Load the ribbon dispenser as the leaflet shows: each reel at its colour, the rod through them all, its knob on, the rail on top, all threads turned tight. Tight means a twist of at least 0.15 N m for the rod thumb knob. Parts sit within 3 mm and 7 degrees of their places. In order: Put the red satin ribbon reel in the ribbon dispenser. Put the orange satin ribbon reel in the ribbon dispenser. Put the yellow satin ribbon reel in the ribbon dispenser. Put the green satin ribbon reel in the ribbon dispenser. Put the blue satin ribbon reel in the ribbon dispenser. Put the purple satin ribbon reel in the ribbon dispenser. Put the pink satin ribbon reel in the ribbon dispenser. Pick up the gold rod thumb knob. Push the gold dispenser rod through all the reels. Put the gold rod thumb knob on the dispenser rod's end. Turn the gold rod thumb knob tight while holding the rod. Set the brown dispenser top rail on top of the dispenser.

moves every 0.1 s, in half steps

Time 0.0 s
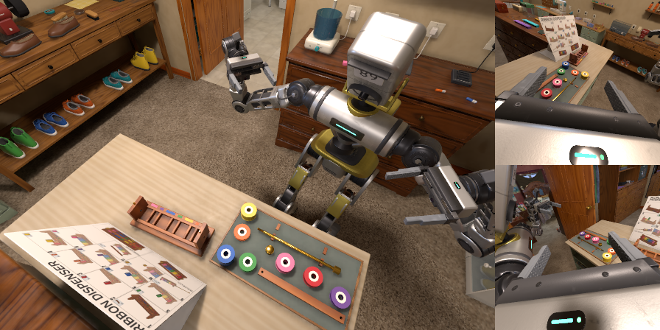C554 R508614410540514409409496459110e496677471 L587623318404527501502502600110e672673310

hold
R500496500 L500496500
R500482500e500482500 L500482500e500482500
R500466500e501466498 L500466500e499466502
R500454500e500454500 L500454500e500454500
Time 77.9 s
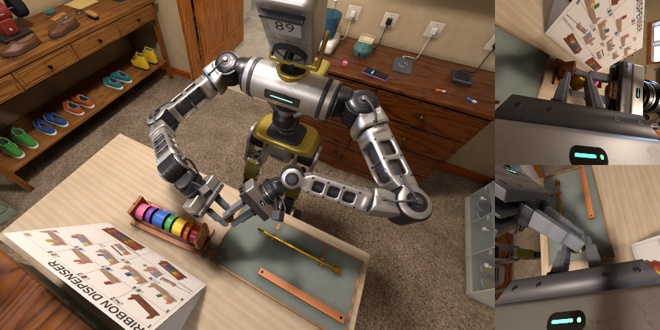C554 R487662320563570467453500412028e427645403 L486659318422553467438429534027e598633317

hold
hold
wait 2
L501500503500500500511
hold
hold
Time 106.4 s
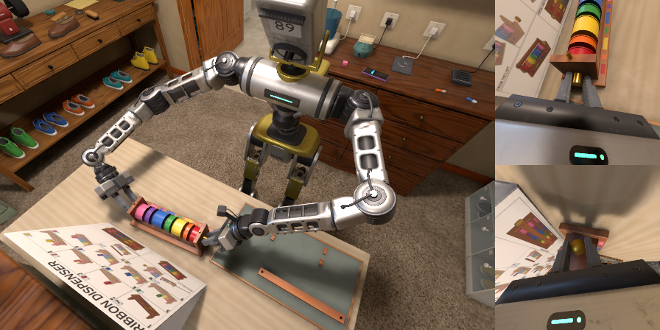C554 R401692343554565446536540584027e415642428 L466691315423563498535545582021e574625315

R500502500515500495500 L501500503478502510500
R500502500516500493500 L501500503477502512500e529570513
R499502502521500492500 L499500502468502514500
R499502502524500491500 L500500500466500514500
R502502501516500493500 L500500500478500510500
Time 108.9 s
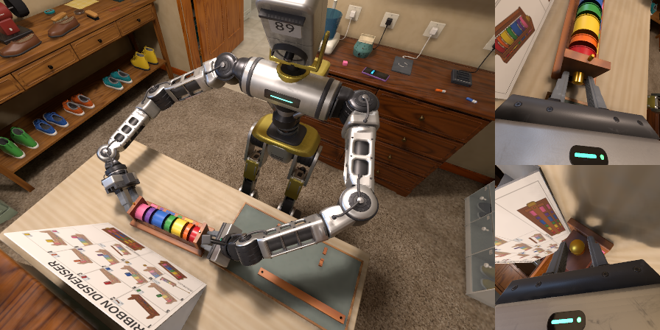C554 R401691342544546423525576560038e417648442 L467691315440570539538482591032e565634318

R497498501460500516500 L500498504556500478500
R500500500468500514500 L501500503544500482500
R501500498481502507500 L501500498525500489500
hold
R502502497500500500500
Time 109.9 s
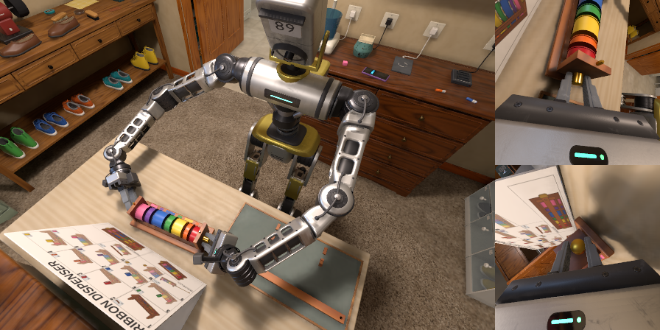C554 R401691342541535416519587546027e418651444 L467691316447564555535458583021e557637321

R503504499537500485500 L500502500447500522500
R503506499547500480500 L499502497434500528500
R503506502553500478500 L499502497429500529500
R502504501541500483500 L498500499446502523500
R502504501525500489500 L499500502468502514500
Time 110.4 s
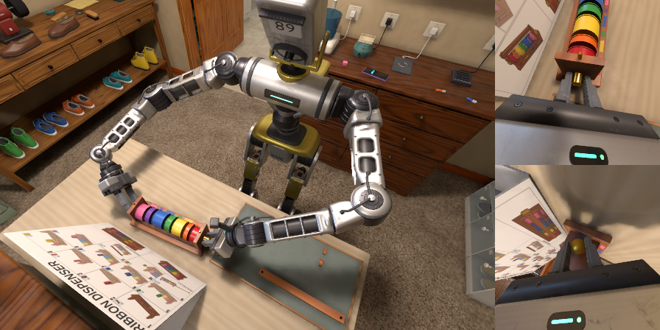C554 R401691343550558435532557576027e415644435 L467691315429569514537520591021e573628315

R500504500518500494500 L499500502479502508500e495470497
R500504500515500495500 L497502501480502509500
R500504500515500495500 L499502502480502509500
R500504500515500495500 L499502502481502507500
R500504500515500495500 L500502504481502507500
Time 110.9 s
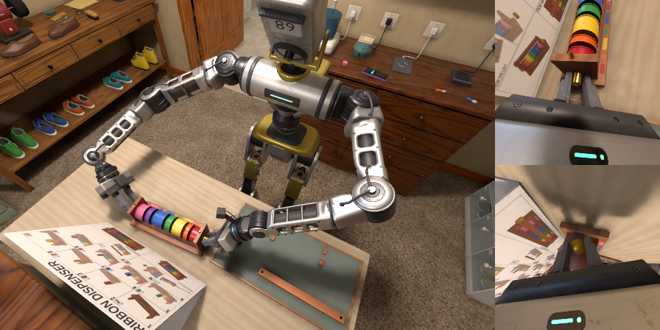C554 R401691343553563444535543583027e415642429 L467691315424565501535540584021e572621315

R500504500515500495500 L500502504479502508500
R500504500515500495500 L498500503479502508500
R500504500515500495500 L498500503480502509500e524562510
R500504500518500494500 L499500502475502511500
R502504501524500491500 L497500501466502514500
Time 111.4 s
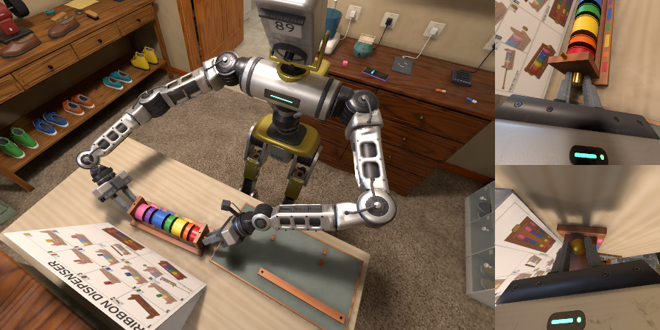C554 R401691343557567454537529588027e416640422 L467691315419557488531559574021e580638317

R502504501521500492500 L497500501471502513500
Le514538515
L499500502496500502500
hold
hold
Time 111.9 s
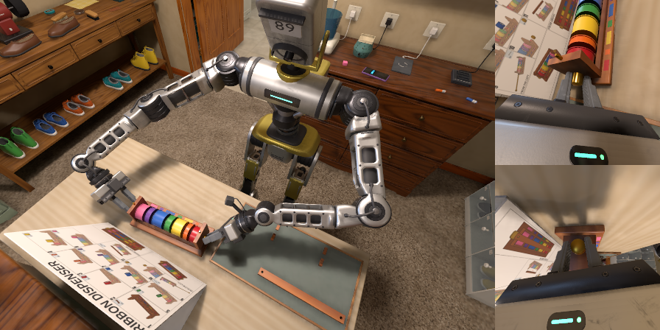C554 R401692343560569460538519590027e418639416 L467691315416550481527571565021e583648320

R501504498497500501511 L499500502503502499511
R501504498488500504500 L499500502518502494500
R501504498478500510500 L499502502532500486500e473422472
R498500499472500511500 L500500500539500482500
R498498499475500511500 L502500501538500483500
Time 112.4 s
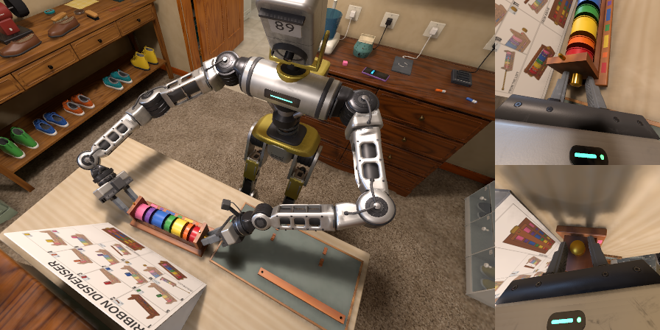C554 R402692343557567453537531588038e416641424 L466691316419558490532558575032e578634316

R498498499479500508500 L501502498529500487500
R498498499481500507500 L502502497523500488500e467438496
R498498499484502507500 L500500496522500490500
R500498500484502507500 L499498497522498490500
R500500500485500505500 L501500503522500490500
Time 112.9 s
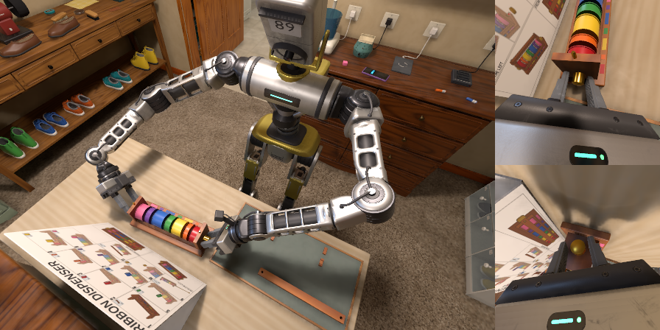C554 R401692343551561440534550579038e415643433 L466691315426567507537531588032e572622315

R500500500485500505500 L501502503522500490500
R499500497484500507500 L501500503521500492500
R498500499486500508500 L499498502521500492500
R500500500487500506500 L500500500522500490500
R500498500476500509500 L500502500534500486500
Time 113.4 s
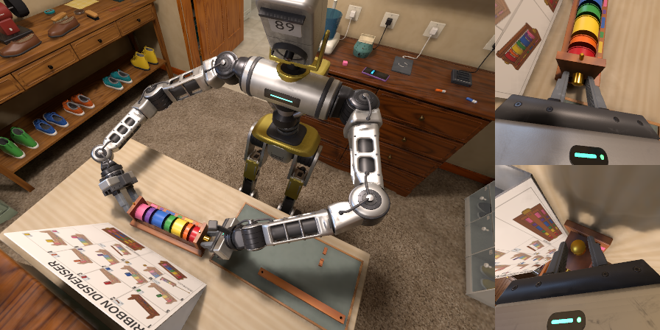C554 R401692343548556432530562572038e415644437 L467691315432571521539509592032e571629316

R499498497463500515500 L500502500550500479500
R498500499456500518500 L499500502560500474500
R498498499459500517500 L501498503559500475500
R500498500465500516500 L501500503553500478500
R501500498475500511500 L502502501537500485500
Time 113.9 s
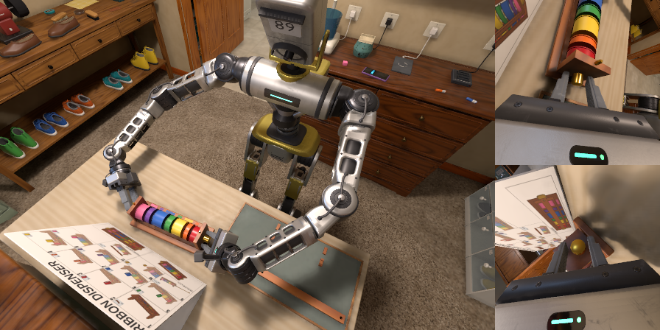C554 R401691342541537417520585548038e419651445 L467690316446565553536461585032e555637322

R501502498488500504500 L500500500517500491500
L501502498504500498500
hold
R500504496500500500500
L499500497
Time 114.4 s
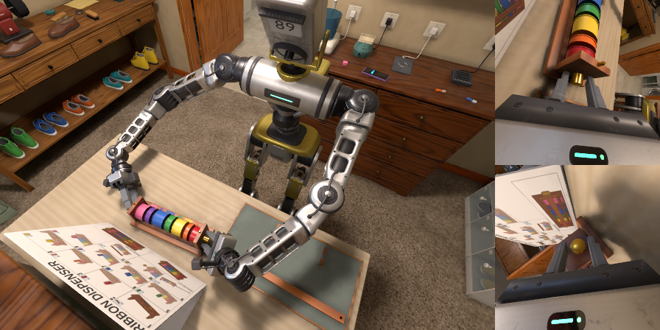C554 R401691343540531414517590540038e419653446 L467691316449561561534449579032e550638324

hold
hold
R502504497513500494480 L498502499481500507480
R502504497525500489500 L498502499464500513500
R504504498531500488500 L501500498456500518500
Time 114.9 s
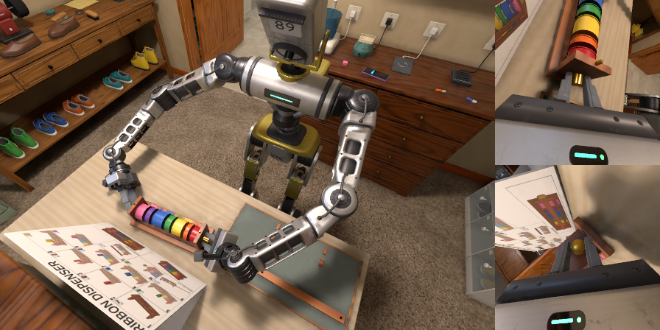C554 R401691342542537417520585548027e418650444 L467691316446566553536461585021e557636321

R503504502537500485500 L501500498447500522500
R503504502547500480500 L499502497434500528500
R503504502551500477500 L499500497430500530500
R502504501540500484500 L501500498446502523500
R502504501525500489500 L500500500467502515500
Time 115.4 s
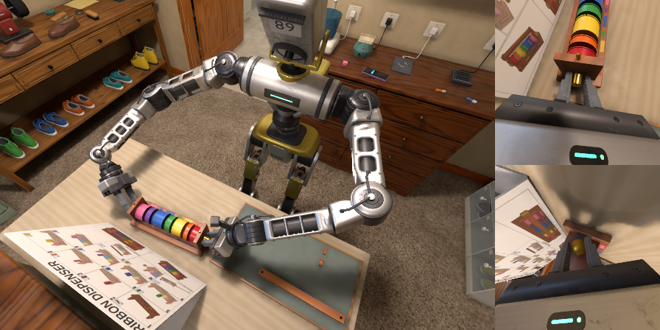C554 R401691343550559436533555577027e415643435 L466691315429569512537523590021e572627315

R502502501516500493500 L500500500478502510500
R502502501516500493500 L500500500479502508500
R502502501516500493500 L502500501480502506500e494474499
R502502501515500495500 L501500503481502507500
R503502499515500495500 L501500503481502507500
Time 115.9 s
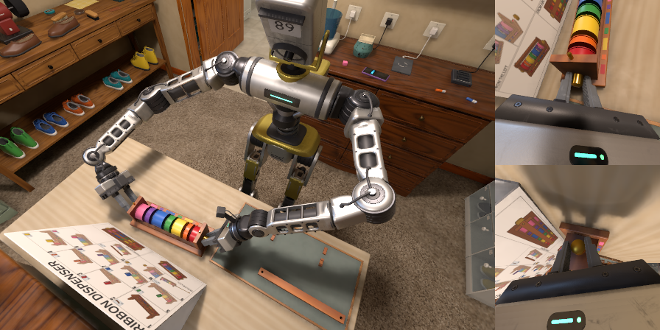C554 R401692343553564444535544583027e415642430 L466691315424565501535540584021e572622315

R503504499516500493500 L502500504479502508500
R503504499514498492500 L501500503478502510500
R502504501515500495500 L500500500478502510500
R502504501520500494500 L500500500472502511500
R502504501525500489500 L500498500465502516500e533586527
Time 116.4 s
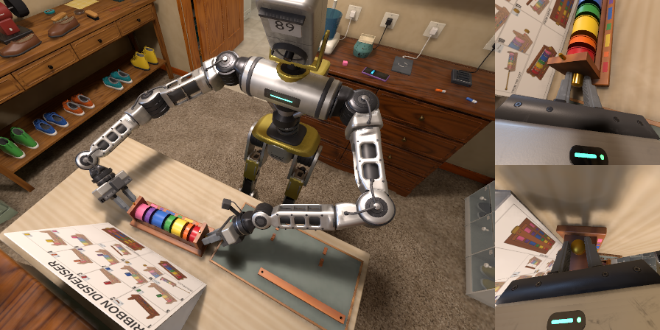C554 R401692343558568456538526589027e416640422 L466691315418555486530563571021e580638317

R502504501520500491500 L500500500472500511500
hold
hold
hold
R501502498490500505511 L502500501516502493511
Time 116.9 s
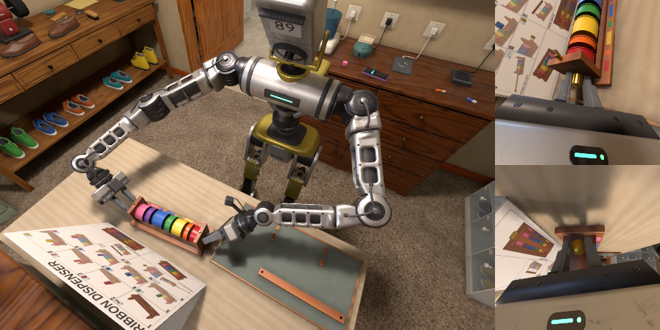C554 R401692343560569459538520590027e418639416 L466691315416551482528569566021e583647320

R501502498478500510500 L501500503533502487500
R501502498471500513500 L501502503539502482500e465404472
R498498499472500511500 L502500501536500482500
R498498499479500508500 L502498497530498485500
R498498499481500507500 L501502498525500489500
